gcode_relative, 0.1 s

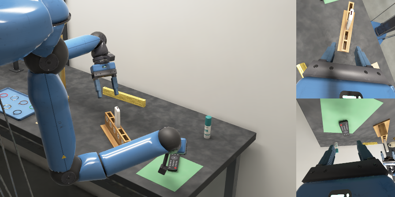R 511 -337 117, 67 35 -66, -46 89 0, 68. L 639 71 154, -29 -48 -83, -86 51 0, 60. Camera -702 -1115 1073, 71 52 -47, 60 -80 2

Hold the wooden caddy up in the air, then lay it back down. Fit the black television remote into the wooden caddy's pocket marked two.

T1 G91 G1 X-0.4 Y0.1 Z-9.4
T2 G91 G1 X0.1 Y0.0 Z-9.3
